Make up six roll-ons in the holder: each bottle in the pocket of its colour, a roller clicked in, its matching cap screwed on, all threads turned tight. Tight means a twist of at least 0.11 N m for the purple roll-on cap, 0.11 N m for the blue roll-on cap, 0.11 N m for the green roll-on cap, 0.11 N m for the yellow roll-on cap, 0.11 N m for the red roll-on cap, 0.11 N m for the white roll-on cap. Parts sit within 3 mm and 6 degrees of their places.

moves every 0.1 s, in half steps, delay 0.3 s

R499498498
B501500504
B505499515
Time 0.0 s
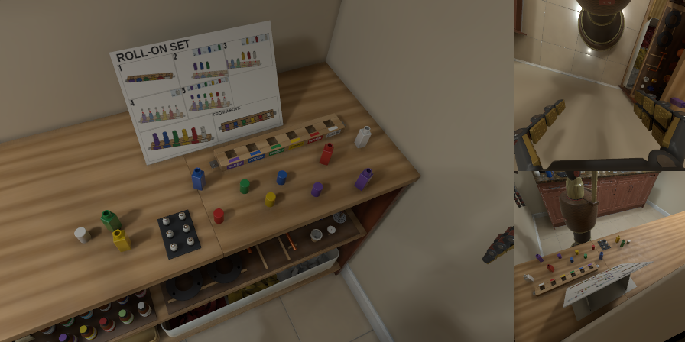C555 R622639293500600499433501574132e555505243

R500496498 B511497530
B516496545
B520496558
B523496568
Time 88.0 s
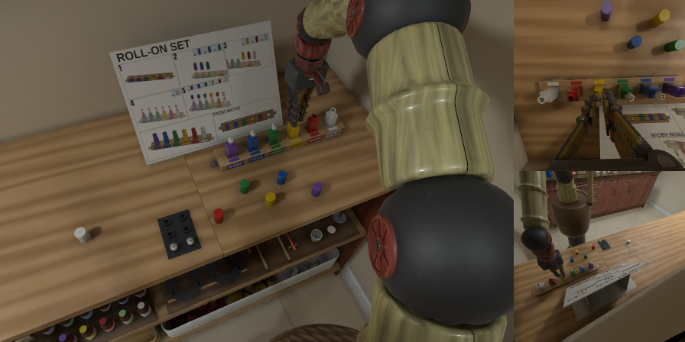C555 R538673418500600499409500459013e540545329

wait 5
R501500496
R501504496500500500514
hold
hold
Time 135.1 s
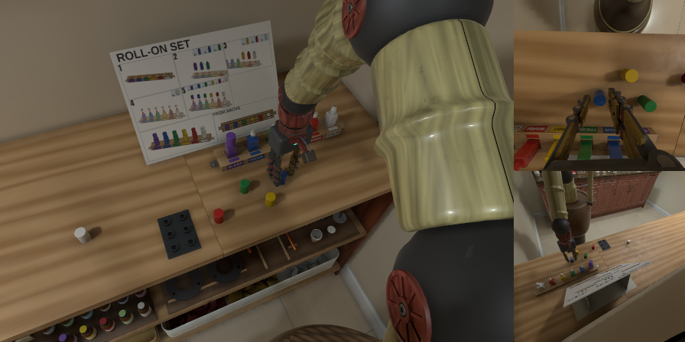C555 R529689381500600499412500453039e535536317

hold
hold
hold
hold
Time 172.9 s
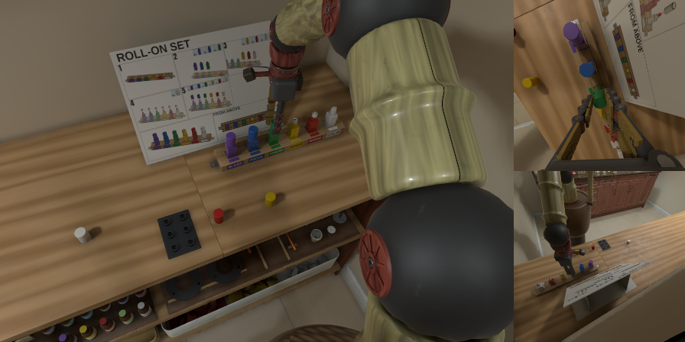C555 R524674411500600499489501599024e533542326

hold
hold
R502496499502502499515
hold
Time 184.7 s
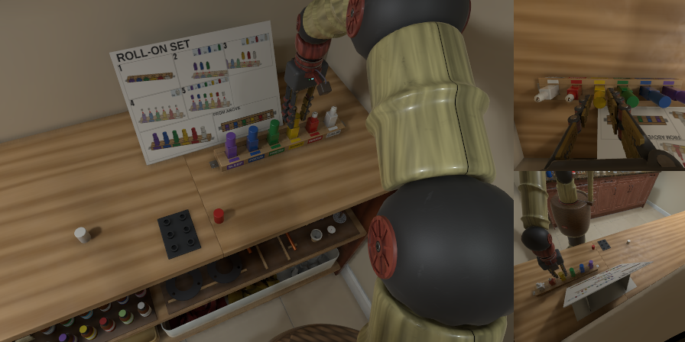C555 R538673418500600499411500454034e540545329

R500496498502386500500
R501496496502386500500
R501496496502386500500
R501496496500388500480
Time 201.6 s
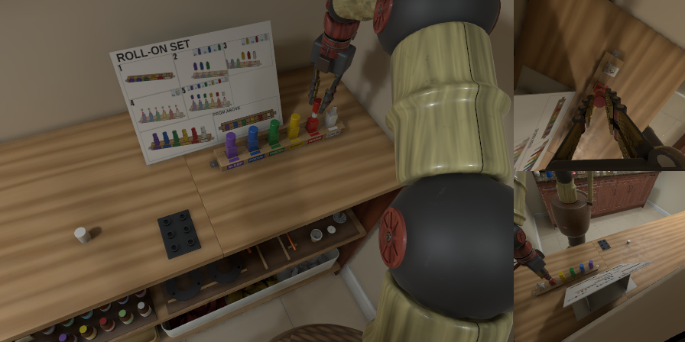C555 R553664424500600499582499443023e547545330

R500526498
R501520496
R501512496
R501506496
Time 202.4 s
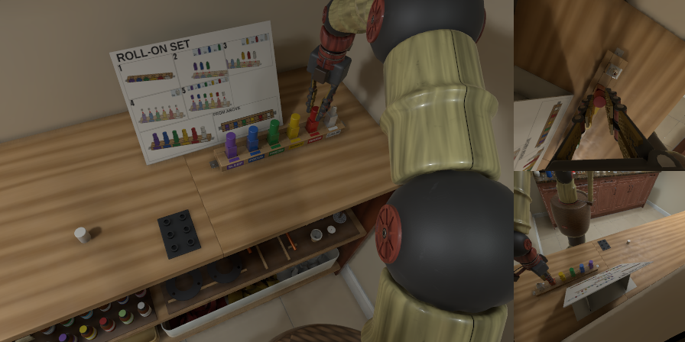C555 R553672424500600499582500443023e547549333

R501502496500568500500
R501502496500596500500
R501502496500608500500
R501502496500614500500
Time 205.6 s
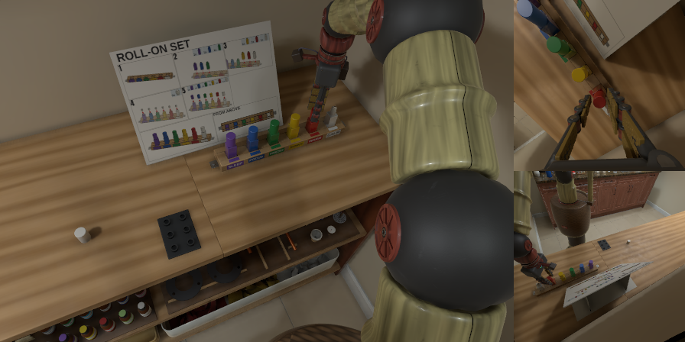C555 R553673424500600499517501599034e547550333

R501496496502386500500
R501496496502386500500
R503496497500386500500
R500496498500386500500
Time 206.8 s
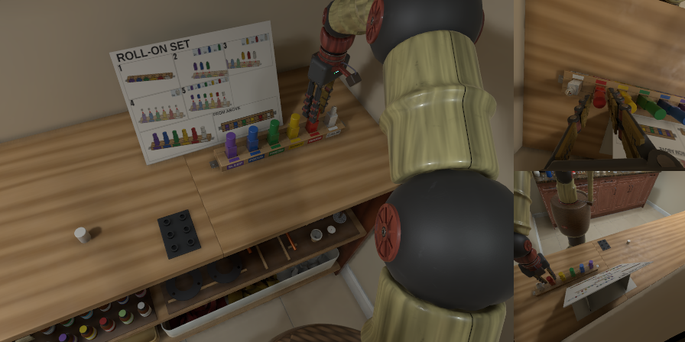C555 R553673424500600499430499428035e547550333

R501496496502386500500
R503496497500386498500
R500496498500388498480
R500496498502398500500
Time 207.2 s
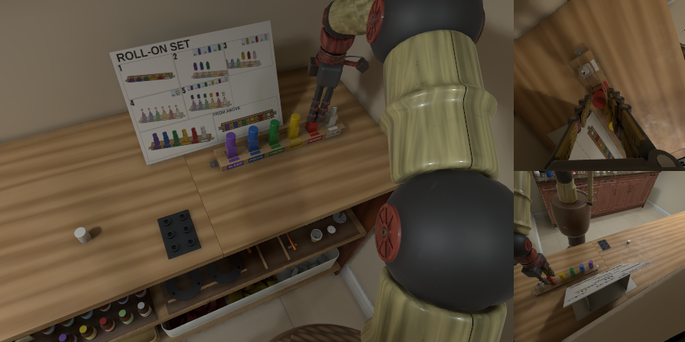C555 R553673424500600499505499400035e547550333

R500496498501414502500
R501496496500448500500
R501496496500480500500
hold
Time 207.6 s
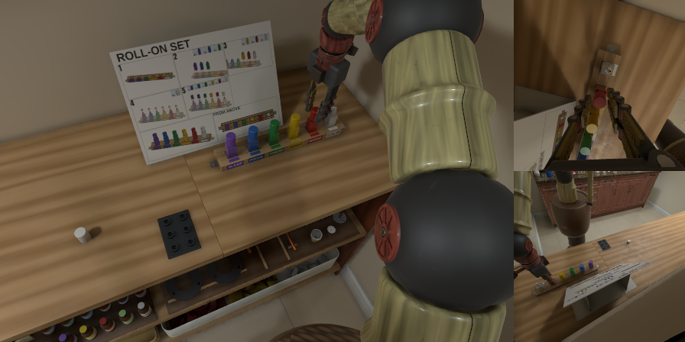C555 R553673424500600499572500431034e547550333

hold
R501496496500534500500
R501496496500570500500
R501496496500596500500
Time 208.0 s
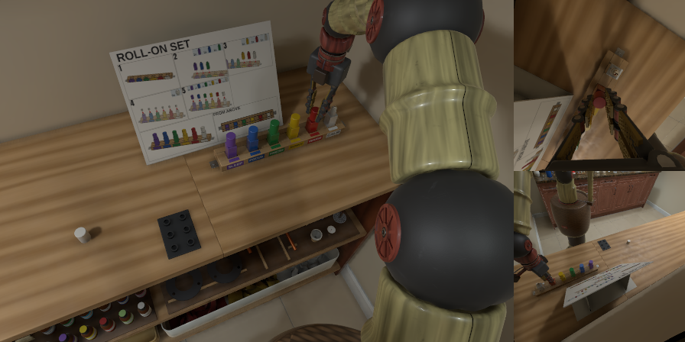C555 R553673424500600499582500443024e547550333

R501496496500608500500
R501496496500612500500
R500496498500614500500
R500496498500614502500
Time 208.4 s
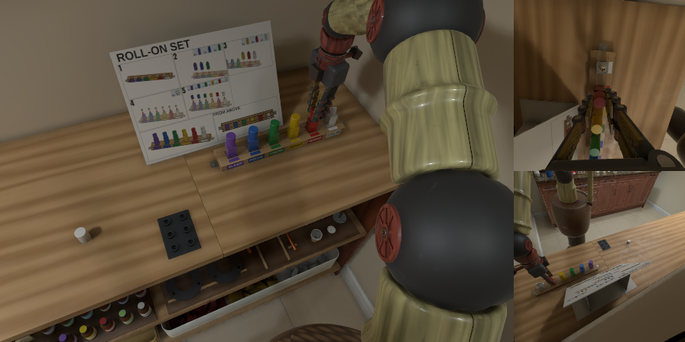C555 R553673424500600499544499410024e547549333

R500496498500614502500
R501496496500614502500
R501496496500614500500
R501496496500614500500
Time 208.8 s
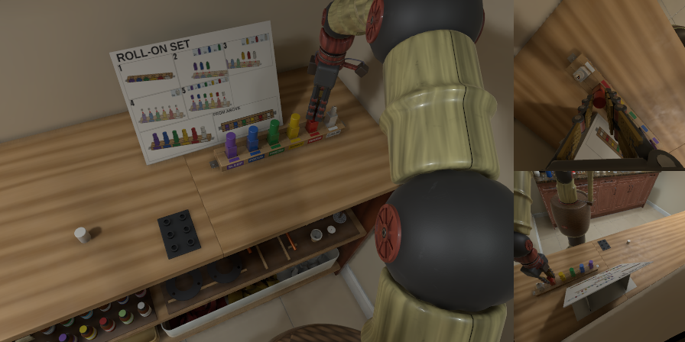C555 R553673424500600500474500403023e547549333

R500496498500614502500
R500498498500614502500
R500498498500614502500
R501498496500614500500
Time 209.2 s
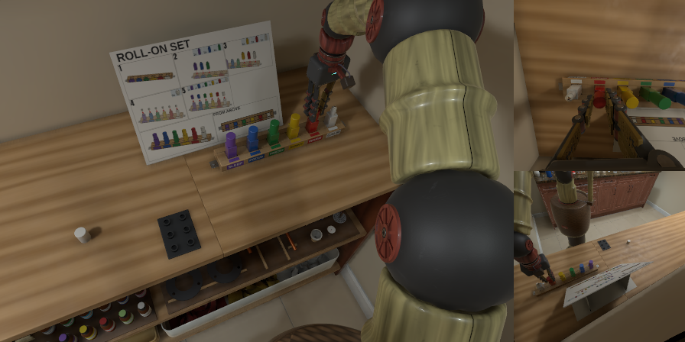C555 R553674424501600500408500462023e547549333

R501498496500614500500
R500498498500614502500
R500498498500614502500
R501498496500614500500
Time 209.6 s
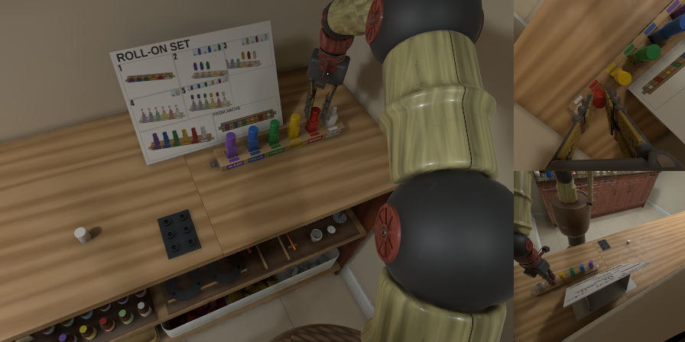C555 R553674424501600499405501531023e547550333

R501498496500614500500
R501498496502614500500
R501498496500612500511
R500498498500602500500
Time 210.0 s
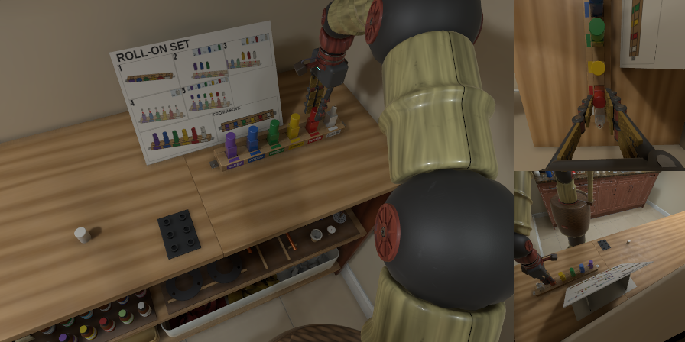C555 R553674424501600499467501594023e547550333

R500498498500586500500
R501496496502552500500
R501496496502514500500
R502496499500470500500
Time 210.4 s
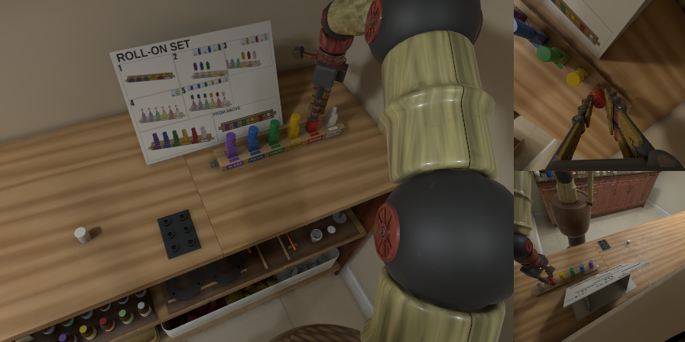C555 R553674424500600499534501594023e547550333

R500496498500434500500
R501496496500406500500
R501496496502392500500
R501496496502388500500
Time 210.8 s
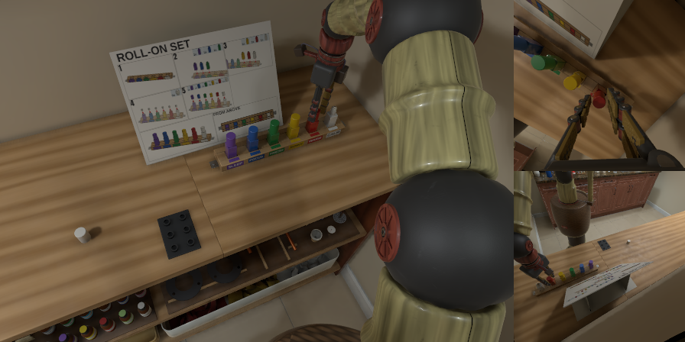C555 R553674424500600499542501591035e547550333

R501496496500386500500
R502496499500386500500
R502496499500386500500
R501496496500386500500
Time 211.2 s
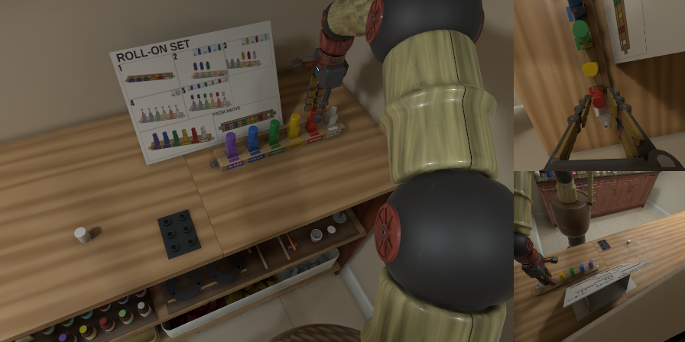C555 R553674424500600500468500595035e547550333

R501496496500386500500
R501496496500386500500
R500496498502386500500
R500496498502386500500
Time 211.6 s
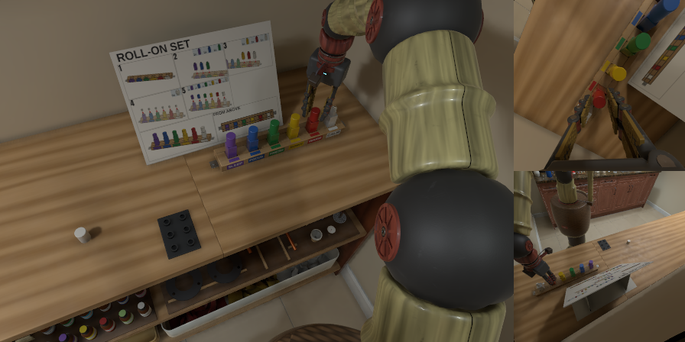C555 R553674424500600499413501550035e547550333

R501496496500386500500
R503496497500386500500
R500496498500388500500
R500496498502388500500
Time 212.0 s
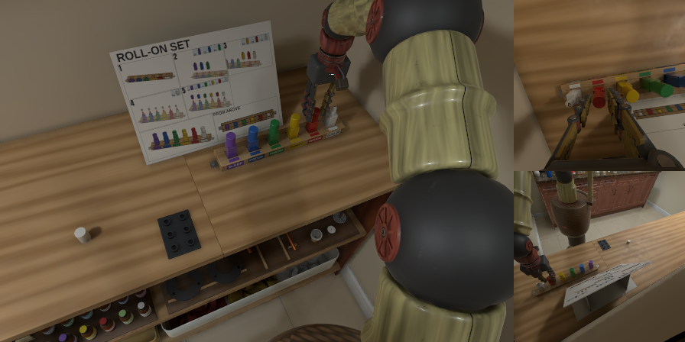C555 R553674424500600499408500461035e547550333

R501496496502386500500
R503496497502386500500
R501496496500386500500
R501496496500386500500
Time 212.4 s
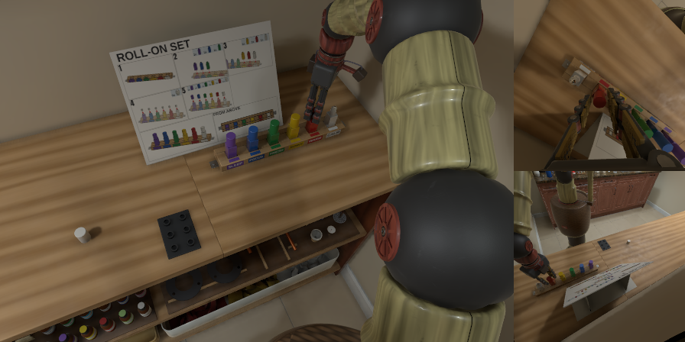C555 R553674424500600499455499411035e547550333

R500496498502388500480
R500496498502398500500
R501496496500414500500
R501496496500448500500
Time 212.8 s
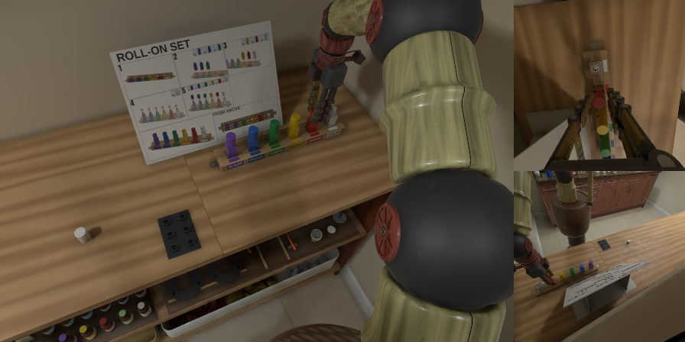C555 R553674424500600499544499410035e547550333

R501496496500484500500
R501496496502530500500
R501496496500568500500
R501496496500594500500
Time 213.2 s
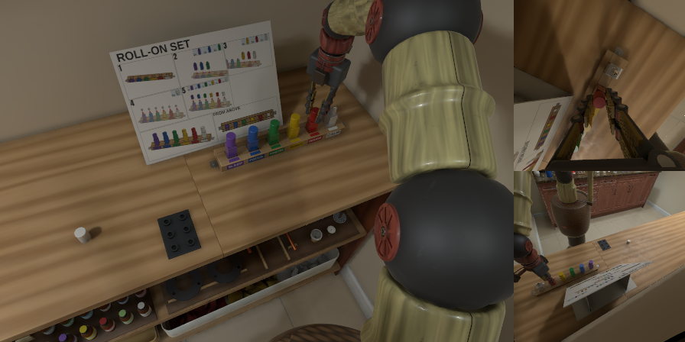C555 R553674424500600499582499443024e547550333

R500496498500608500500
R501496496500614500500
R501496496500614500500
R503496497500614500500
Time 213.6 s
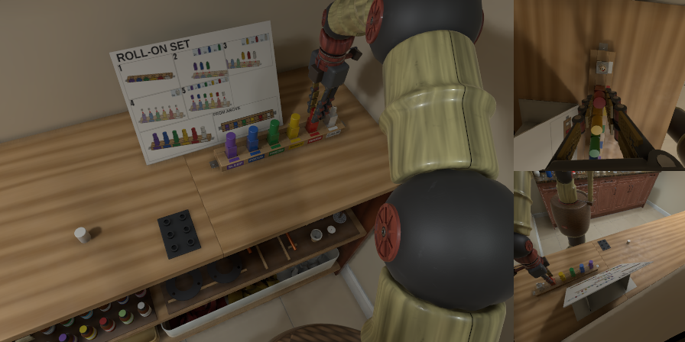C555 R553674424500600499544499410024e547550333

R500496498498614501500
R500496498498614501500
R501496496498614500500
R501496496500614500500
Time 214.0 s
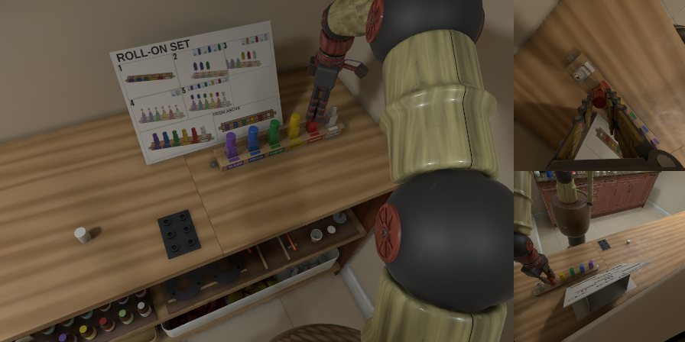C555 R553674424500600500464500407023e547549333

R501496496500614500500
R501496496500614502500
R501496496500614502500
R501496496500614502500
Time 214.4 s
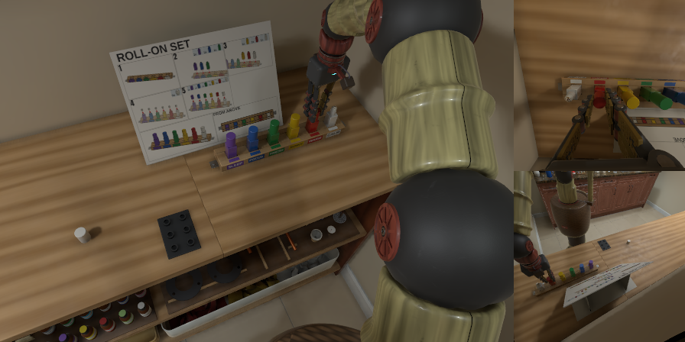C555 R553674424500600499408500462023e547550333

R501496496500614500500
R500496498500614500500
R500496498500614502500
R500496498500614502500
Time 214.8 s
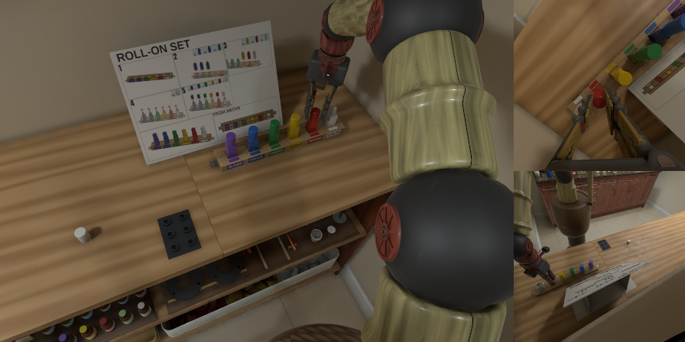C555 R553674424500600499405500532023e547550333

R500496498500614502500
R502496499500616500500
R502498499500614500500
R501498496502606500500
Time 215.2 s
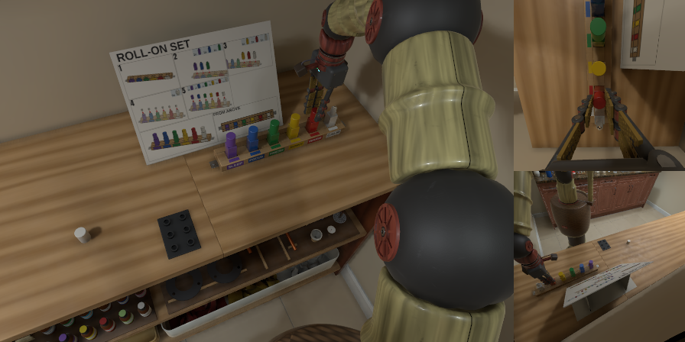C555 R553674424500600499466501594024e547550333

R501498496500590500500
R500498498500554500500
R502498499500522500500
hold
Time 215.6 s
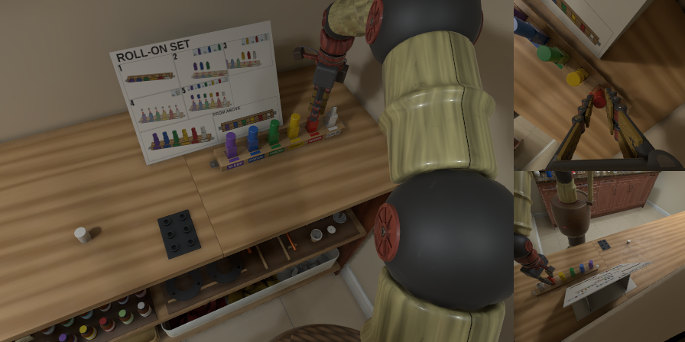C555 R553674424500600499541501591024e547550334

hold
R503496497500502498515
hold
hold
hold
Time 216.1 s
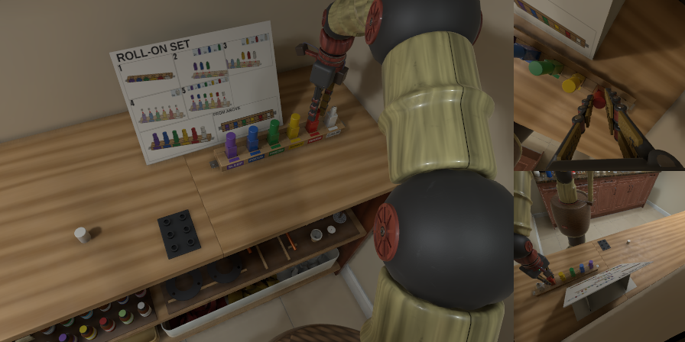C555 R553674424500600499554501584023e547550334

hold
hold
R499496498
hold
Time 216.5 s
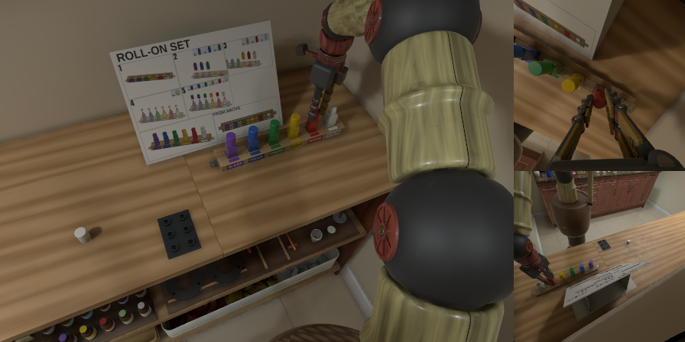C555 R553674424500600499555501584027e547550334

hold
R501496496
hold
hold
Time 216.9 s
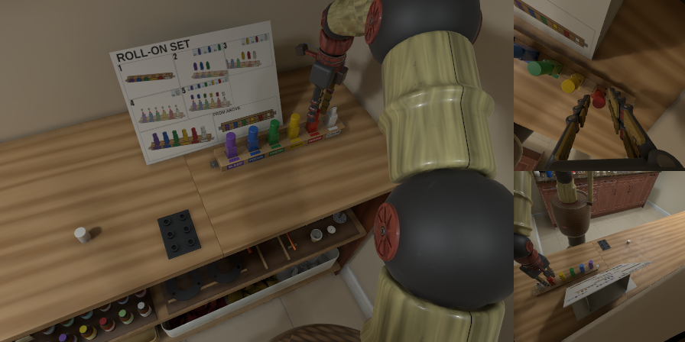C555 R553674424501600499555501583039e547550334

hold
R501482496501498502500
R499464496501494502500
R494434492500484500500
R481414485500472500500
R459408473500464500500
R439422457500460500500
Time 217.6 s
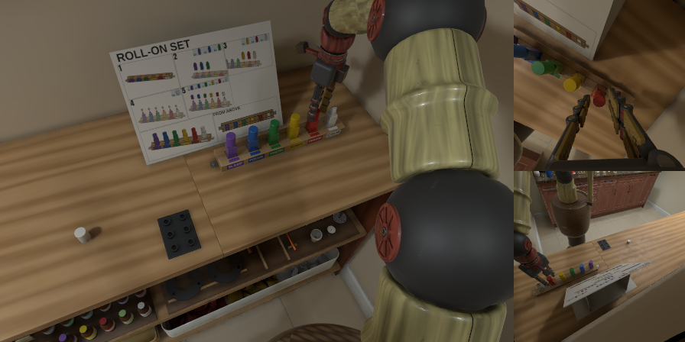C555 R553673424500600499554501584039e547548332

R421452447500458500500
R412478440498460500500
R408500439498460500500
R408510439498460501500
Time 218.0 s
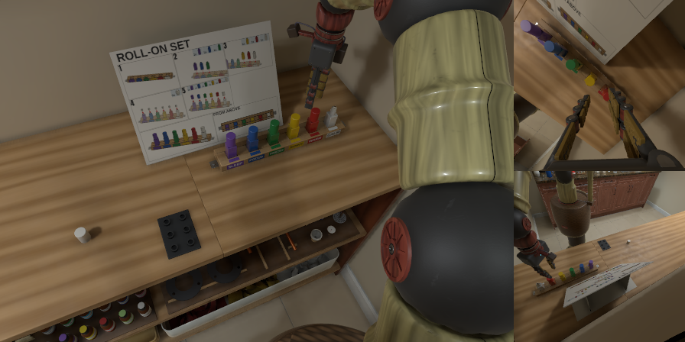C555 R547657421500600500536500593039e543537324

R409516437500460502500
R409514437500460502500
R407512437500460502500
R406512439500460502500
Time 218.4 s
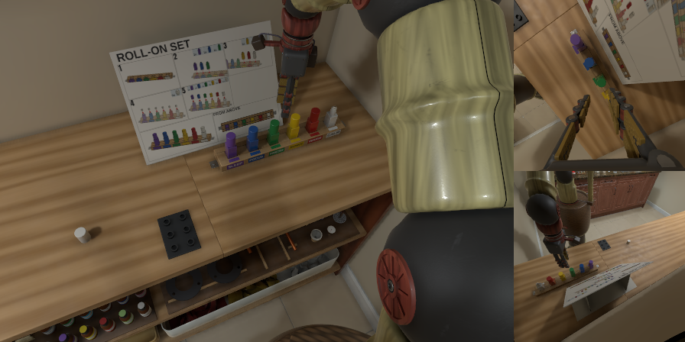C555 R526654408501600499504501600039e534530317

R406516439500462500500
R408516439500462500500
R409514437500460502500
R409514437500460502500
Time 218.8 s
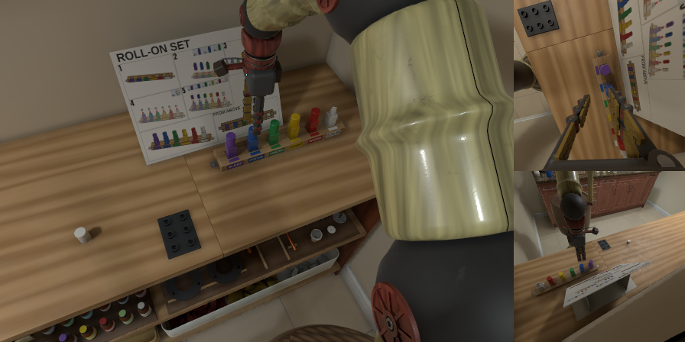C555 R506658395500600500475501597039e525527311

R408512439500460502500
R406514439498460501500
R408514439498460501500
R409516437500460502500
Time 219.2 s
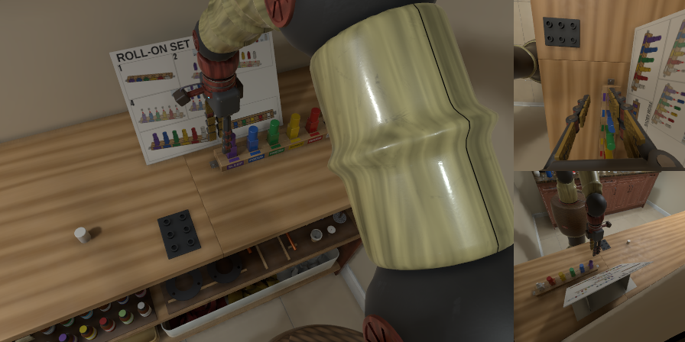C555 R489661385501600500452500588039e516526306

R409514437500460502500
R407514437500460502500
R406514439500462502500
R408514439500462502500
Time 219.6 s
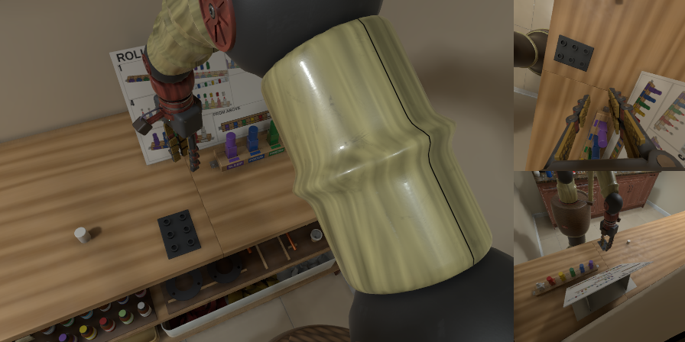C555 R470665373501600499429501570039e507527301

R408514439500460502500
R408514439500460502500
R408514439500460502500
R406514441499460504500
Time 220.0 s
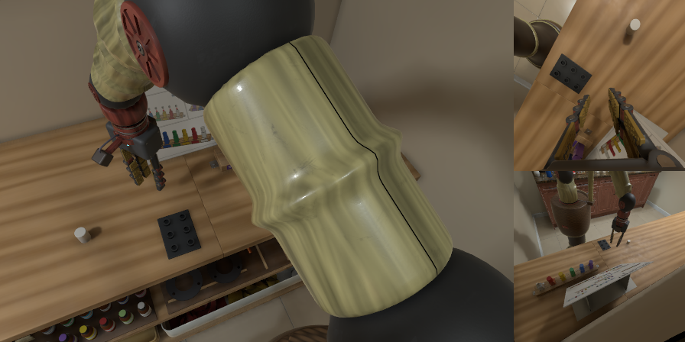C555 R448669359501600499410501544039e496529297

R408518439500460502500
R412522440500462502500
R423528447500464502500
R437532457499468504500
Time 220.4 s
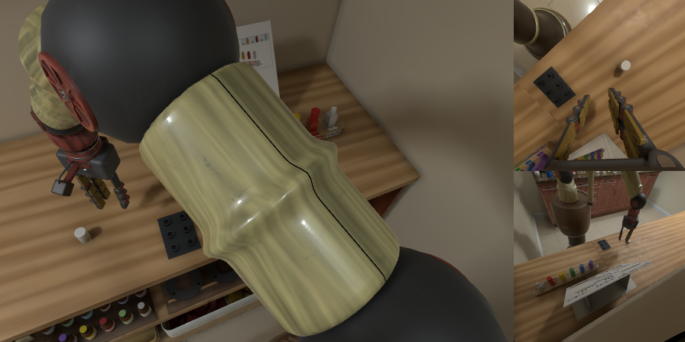C555 R428673347501600499401501516039e486533293

R461530474501478504500
R486524488501488502500
R499512498
hold
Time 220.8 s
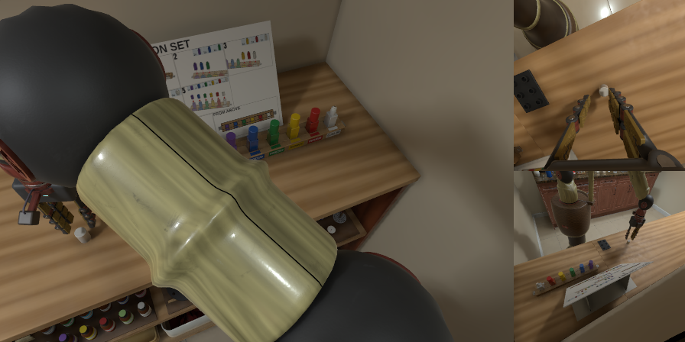C555 R411679336501600499400501490039e475540289

hold
hold
R506512501
R509526504
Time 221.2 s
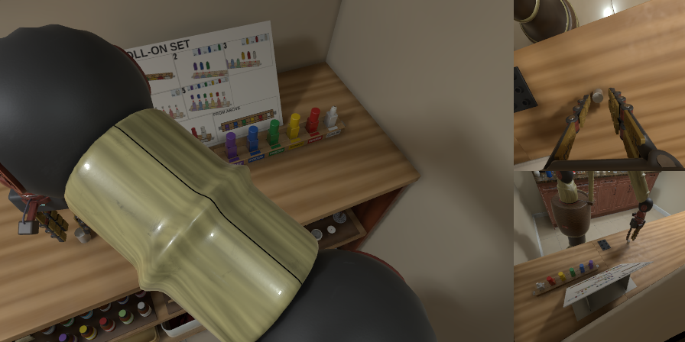C555 R409683335500600499401500485039e473542289

R509534504
R504528501500500500475
R501518496
R499506496
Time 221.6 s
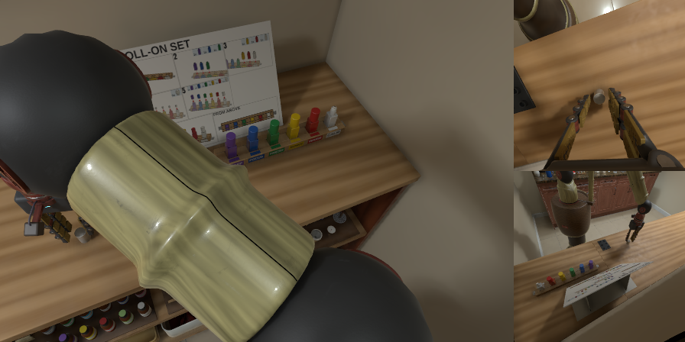C555 R410687336500600499401500485039e473544290

hold
hold
R502496499
hold
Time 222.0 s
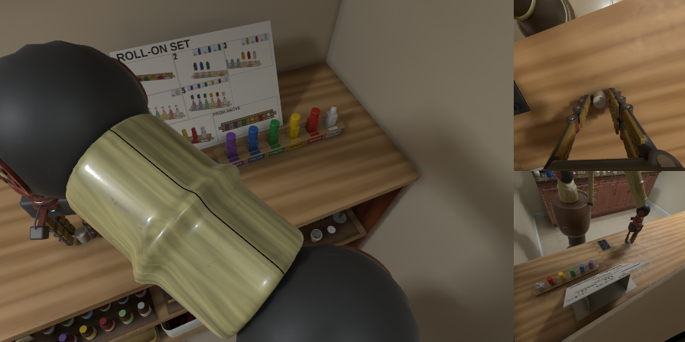C555 R410691336500600499401500485039e471547292

hold
hold
R504484499500496500500
R512468503500492500500
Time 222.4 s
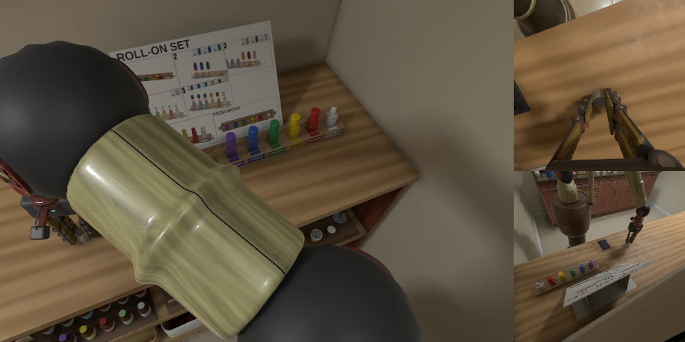C555 R410691336500600499401500485024e471547292

R536454520500482500500
R563450535500472500500
R585452547500464500500
R594458553500460500500
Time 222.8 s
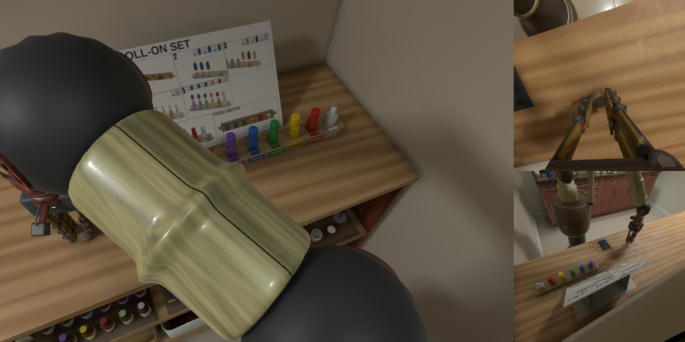C555 R411688337500600499402500483024e472545291

R595464555500460498500
R595468555500460498500
R595470555502460499500
R597472556502460499500
